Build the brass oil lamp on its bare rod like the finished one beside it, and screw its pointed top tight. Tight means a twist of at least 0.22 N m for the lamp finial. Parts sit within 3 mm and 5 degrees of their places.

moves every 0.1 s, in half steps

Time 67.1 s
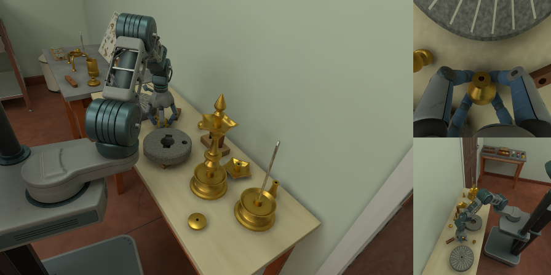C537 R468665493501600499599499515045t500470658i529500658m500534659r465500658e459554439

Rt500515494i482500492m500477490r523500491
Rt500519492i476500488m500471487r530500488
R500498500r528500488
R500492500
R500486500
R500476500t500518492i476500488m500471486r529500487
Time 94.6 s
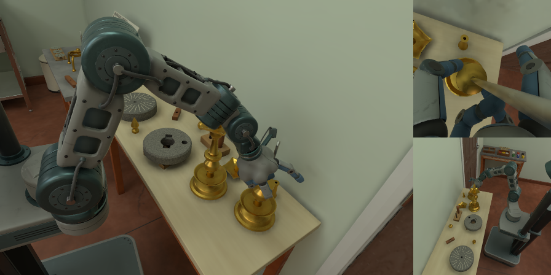C537 R560633374548587508508505400053t500439659i593500658m500511655r523500599e472537349

Rt500493500
R500502500t500496500m500506500
Rm500507501
Rt500500499m500506502
Rt500499499
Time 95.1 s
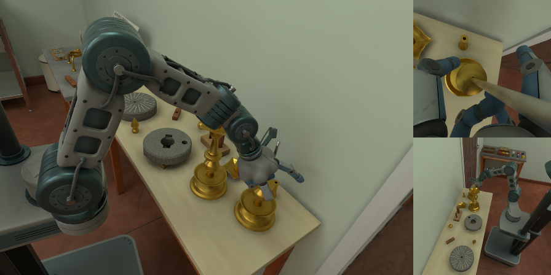C537 R560633374548587509508505400069t500433658i593500658m500521656r523500599e472537349

hold
hold
R490484498
R481464495
R467438490
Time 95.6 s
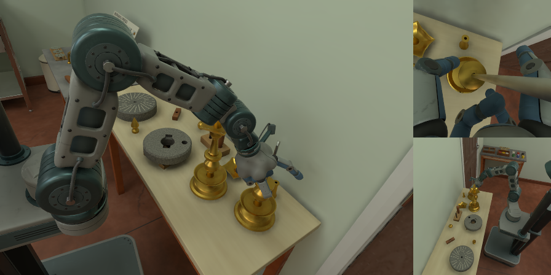C537 R557629373548587509508505400071t500432658i593500658m500522657r523500599e469536348

R461418482498504500500
R460410463498508500500
R465412448500514502500
R470414437501516502500
R473414434500518502500
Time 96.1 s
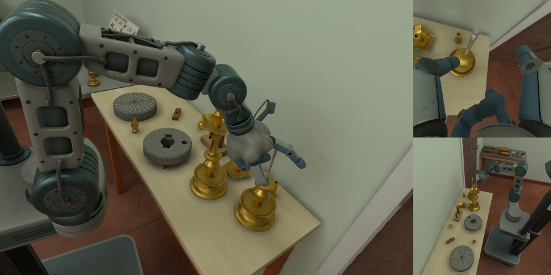C537 R548606361549587504498505400071t500432658i593500658m500522657r523500599e451531340

R474414432500518502500
R474414432500518502500
R474414430500520500500e464500481
R474414432500520500500e469500482
R472414431500518502500
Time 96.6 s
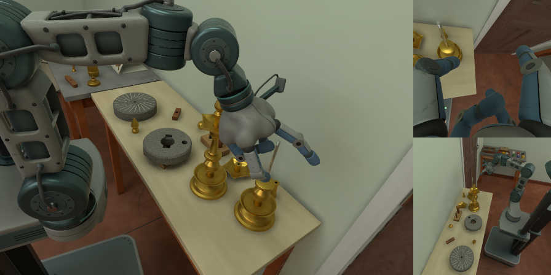C537 R541583343549587496482506402071t500432658i593500658m500522657r523500599e439531335

R473416434500518502500
R476422438498518500500
R479430445498516500500
R485450459500510502500
R494470474500506502500
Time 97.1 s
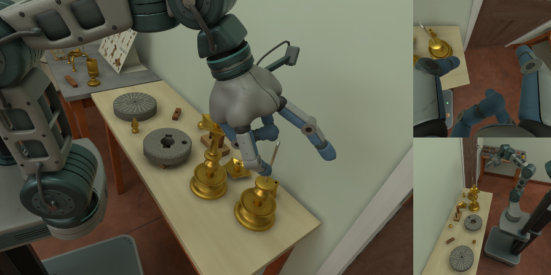C537 R535566330547587490470506405071t500432658i593500658m500522657r523500599e437531336

R497486487
hold
hold
hold
R502502500500502500500
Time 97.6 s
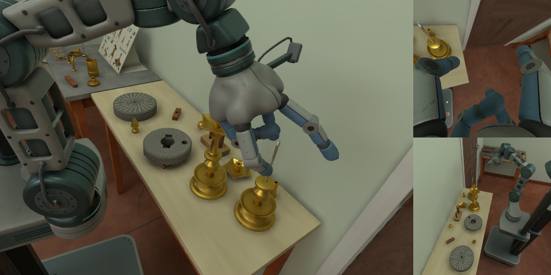C537 R535565329547588489469505405071t500432658i593500658m500522657r523500599e438531336

B500500501
R500500500 B503500508
B507500520
R501500502 B512500536
B516501550
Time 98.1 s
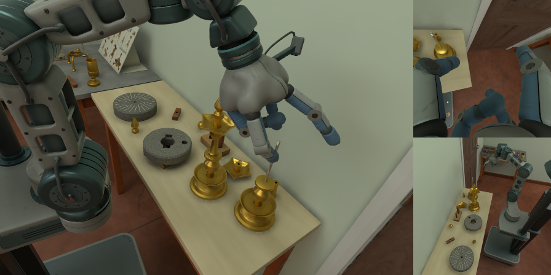C537 R540565340548587493475505403071t500432658i593500658m500522657r523500599e442531340

R501500502 B519501560
B522501567
R501500503 B524502570
B524502573
B524502571
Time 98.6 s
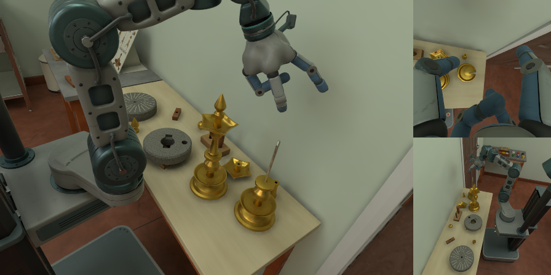C537 R552565384548588505501505400071t500432658i593500658m500522657r523500599e457531357

B522502565
B519501557
B516501546
B512501535
R500500497 B507500521
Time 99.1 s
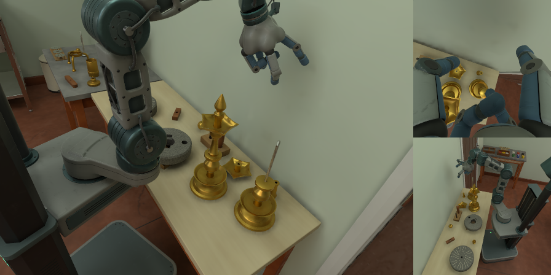C537 R553565415546588514519505402071t500432658i593500658m500522657r523500599e466531373

hold
R500498494
hold
hold
hold
hold
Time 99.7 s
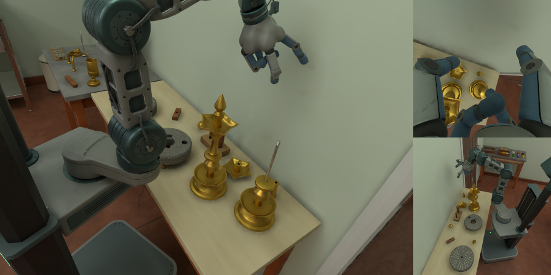C537 R553565415546588514520505402071t500432658i593500658m500522657r523500599e466531374

R501504493500504500500t500508500i492500500m500507501r478500540
R501512484501512501500t500511500i488500500r448500559
R501522470504522501500t500511500i489500500r449500552
R501528459507528501500t500512500i489500500m500502500
R502534452509534503500t500512500i489500500
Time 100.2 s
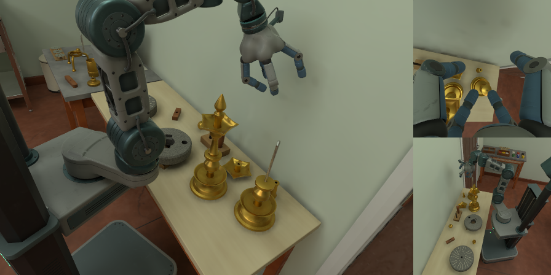C537 R554570408547588509503509400063t500447658i579500658m500529658r475500657e464531371

R503538453507538504500t500512500i489500500
R506544462506538503500t500512500i489500500
R508548472507538501500t500513500i489500500
R511552480507538501500t500513500i489500500
R515554490507538501500t500508500i489500500
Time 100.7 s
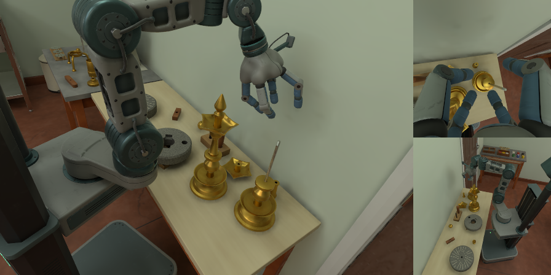C537 R556583399547589499468515406043t500467658i563500658m500529658r471500658e463531370

R520558502507536501500t500506500i489500500
R521560507507536498500i489500500
R521562510507538498500i488500500
R520562511507538498500i488500500
R521562510507538498500i487500500
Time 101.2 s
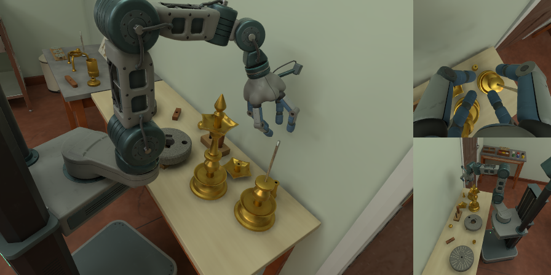C537 R561599401545589489439521424039t500471658i546500658m500529658r471500658e470531376

R521562510507536498500i487500500
R521562510507536498500i486500500
R520562511507538498500t500502499i498500499m500498499r502500499
R520560508507538498500t500500499i493500500m500501500r499500500e547510532
R520558508507536498500m500501500
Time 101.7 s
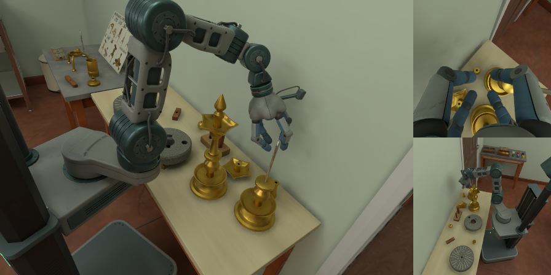C537 R567615403540589480417526450038t500471657i534500658m500528657r472500657e481532386

R516544504506526497500t500499500i494500500m500501500r499500500
R511528505504518499500
R506520506503512497500
R506520503501512499500
R511520503501512499500e512500531
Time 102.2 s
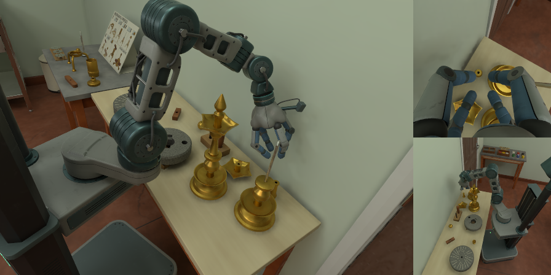C537 R570623404538589476411528465039t500471657i529500658m500529657r471500657e488534391

R511520503503512500500e504494554
R507526507503514500500e501494571
R506530508503518497500e504500579
R510532504503522497500e511506580
R511542503503522497500e517512580
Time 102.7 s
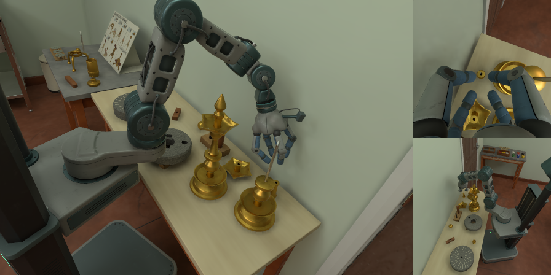C537 R572630406535590474407530480039t500471657i529500658m500529657r471500657e490534409

R510560501501518499500e527522579
R506572500501514499500e531532569
R503568500e526532545
R500554497500504497500e520526525
R500530494
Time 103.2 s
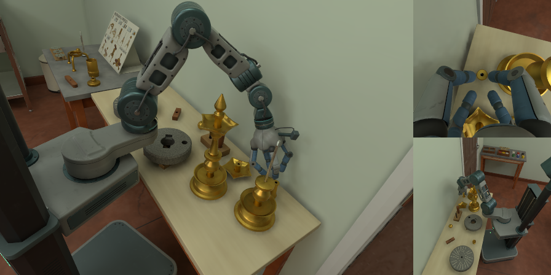C537 R573646406533590472406531488039t500471657i529500658m500529657r471500657e497541423

hold
R500500500
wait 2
R500500500
R501504499
R508516494
